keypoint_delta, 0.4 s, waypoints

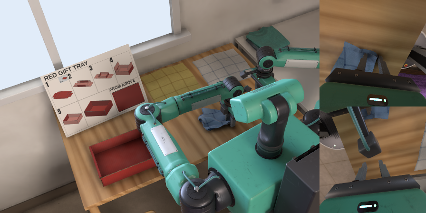R 335 1177 1151, 0 100 -1, -39 1 92, 37. L 198 1262 1082, 0 100 0, 41 0 -91, 33. Base. Camera 2040, -7 72 69, 100 9 0

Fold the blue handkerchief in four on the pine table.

R500500500 L500505499 B500500500
